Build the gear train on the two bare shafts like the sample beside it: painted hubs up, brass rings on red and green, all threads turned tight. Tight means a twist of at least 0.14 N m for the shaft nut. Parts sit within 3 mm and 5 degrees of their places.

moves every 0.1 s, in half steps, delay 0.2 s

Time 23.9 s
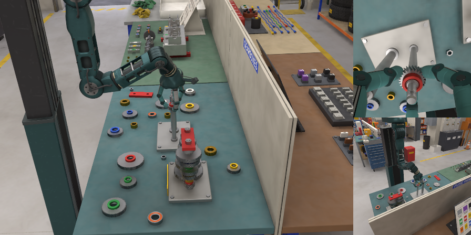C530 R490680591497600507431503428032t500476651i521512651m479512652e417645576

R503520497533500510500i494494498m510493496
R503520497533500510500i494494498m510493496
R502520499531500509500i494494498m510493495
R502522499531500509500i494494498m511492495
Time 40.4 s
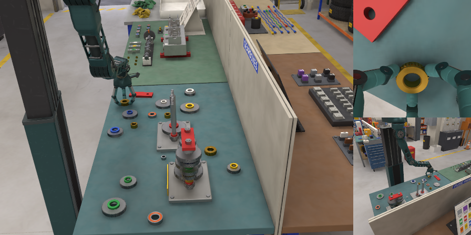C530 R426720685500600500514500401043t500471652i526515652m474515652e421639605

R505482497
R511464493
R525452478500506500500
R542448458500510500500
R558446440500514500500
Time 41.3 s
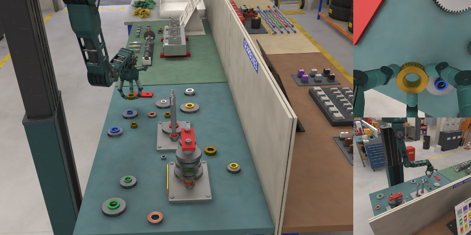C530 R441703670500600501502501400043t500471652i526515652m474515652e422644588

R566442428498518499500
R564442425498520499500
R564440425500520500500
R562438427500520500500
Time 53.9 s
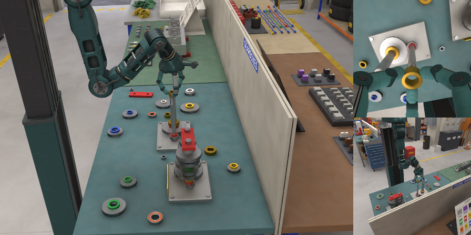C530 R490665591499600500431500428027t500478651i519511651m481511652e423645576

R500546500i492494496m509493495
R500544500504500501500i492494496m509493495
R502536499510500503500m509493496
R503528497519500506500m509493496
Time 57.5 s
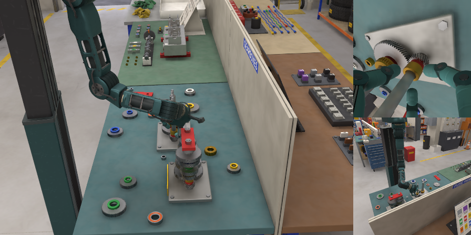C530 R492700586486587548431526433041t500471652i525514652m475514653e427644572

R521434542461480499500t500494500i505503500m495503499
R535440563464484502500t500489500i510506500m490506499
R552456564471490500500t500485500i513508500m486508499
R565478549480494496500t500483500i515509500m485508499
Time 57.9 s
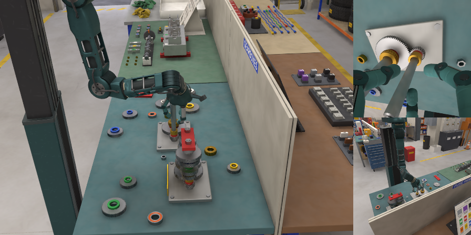C530 R495685590485597520441507419049t500468652i527516652m470517653e431644574

R569502534490498493500t500483500i516509500m484509500
R570524525495500488500t500485500i514508500m487507500
R558534536496500486500
R539536564496502486500
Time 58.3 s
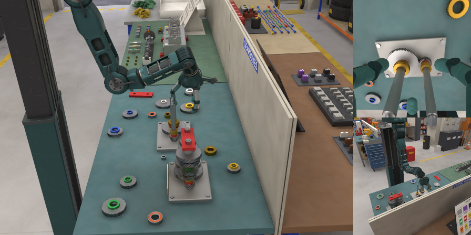C530 R511683600489599505444498417095t500444653i548527653m451528652e443641578

R521536590496502486500
R505536606497500489500
R494534615498500493500
R486534615497500497500
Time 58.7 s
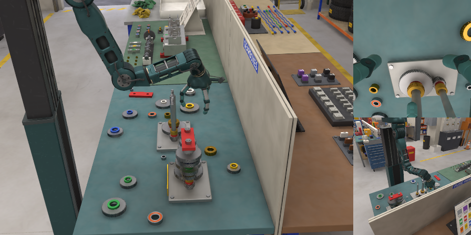C530 R517691618498600502444500417103t500440652i552530653m448530652e445640584

R482532614499498498500
R480528613501496498500
R479526611501496498500
R478524606501496498500
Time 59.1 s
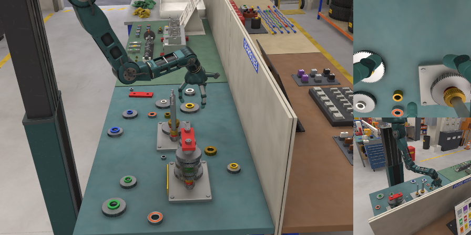C530 R514697640499600500444499417103t500440652i552530653m448530652e448637594

R478520592
R484512566502498501500
R490506539502498501500
R495502515
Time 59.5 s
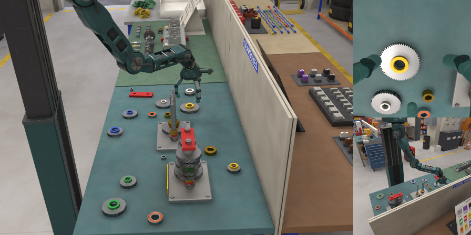C530 R510702662500600499447499415103t500440652i552530653m448530652e451632605

hold
hold
R501500498
hold
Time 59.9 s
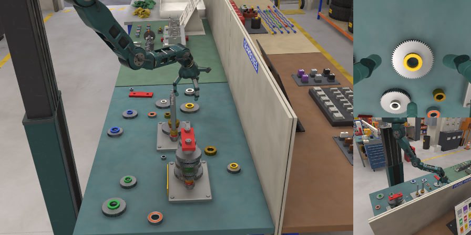C530 R509702665500600500447500415103t500440652i552530653m448530652e452631607

R500510500e500510500
R500526500e500526500
R500536500e500536500
R500532500e498534499
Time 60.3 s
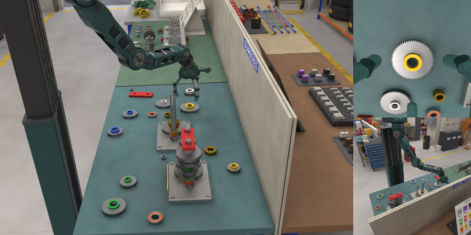C530 R509704665500600500447500415103t500440652i552530653m448530652e452634607

R500518500e498522499
hold
hold
R501500498
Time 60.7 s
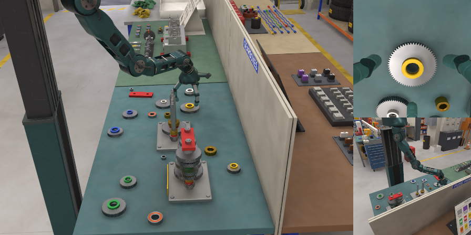C530 R509710665500600500447500415103t500440652i552530653m448530652e452639607

hold
hold
R500512500
R500530500
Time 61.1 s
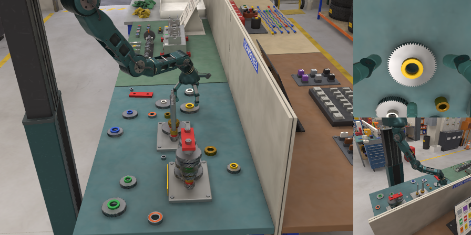C530 R509710665500600500447500415103t500440652i552530653m448530652e452639607

R500540500
R500542500
R500536500
R500526500
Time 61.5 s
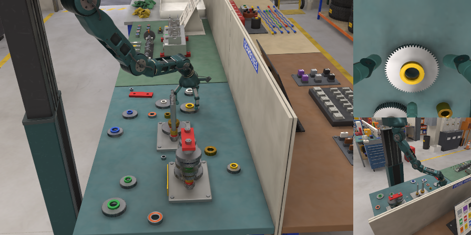C530 R509716665500600500447500415103t500440652i552530653m448530652e454637609

R500512500
hold
hold
Rt500502500i499500500m501499500
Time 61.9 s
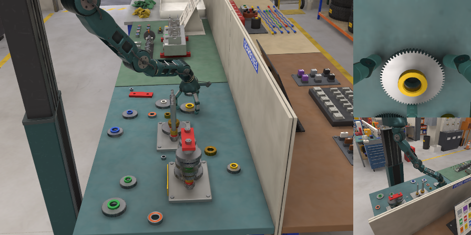C530 R509721665500600500447500415103t500440652i552530652m448530652e455635610

Rt500508500i495497500m506497500
Rt500513500i490494500m511494500
Rt500510500i489494500m511494500
Rt500496500i499499500m501499500
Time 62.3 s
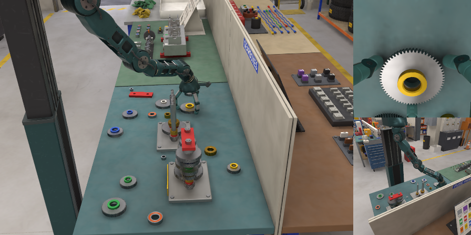C530 R509721665500600500447500415093t500447653i548528652m453527652e455635610

Rt500513498i480489497m522487496
Rt500531492i461478487m541476486
Rt500541488i450471477m551471476
Rt500539488
hold
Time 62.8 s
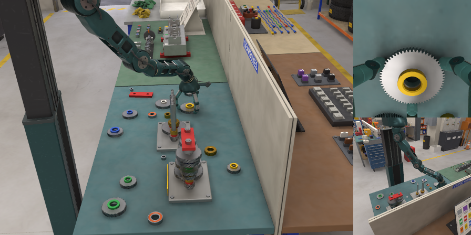C530 R509721665500600499447499415085t500449652i544526652m456525652e455635610

hold
R502486501
R501470496502498499500
R503448489
R498430472
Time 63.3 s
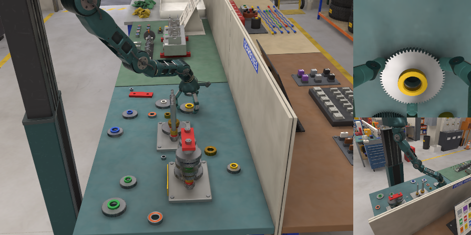C530 R509719664500600500448500415085t500449652i544526652m456525652e453637608

R494424456500502500500
R492422445
R491416439
R488410436500502500500
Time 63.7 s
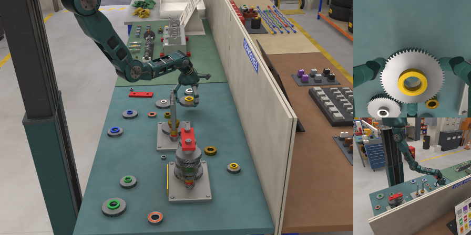C530 R507704656500600500447500415085t500449652i544526652m456525652e447644599

R485406431
R483402426500502500500
R483398424500502500500
R481398425498504501500
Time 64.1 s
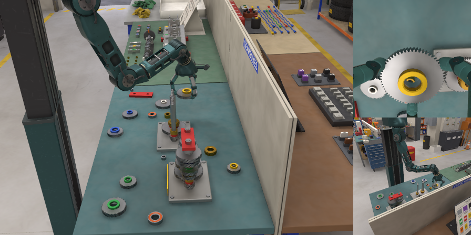C530 R504685640500600501446501416085t500449652i544526652m456525652e441647591

R479402425498504501500
R474412421
R462434418500504500500
R454460419
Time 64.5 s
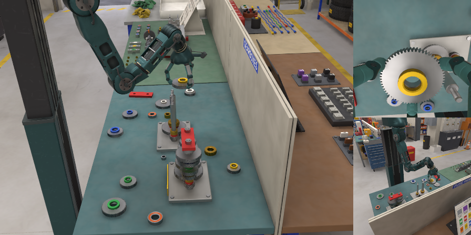C530 R499665624500600500444500417085t500449652i544526652m456525652e442648587

R457488437
R467504457499502502500
R483506480
hold
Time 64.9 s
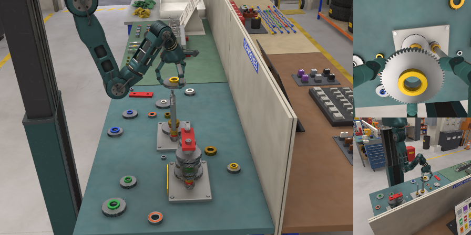C530 R490662609500600501442501418085t500449652i544526652m456525652e435650581

R502498501i451472476m550473476
Rm550473476
R500498500m550473476
R498512499m550473476
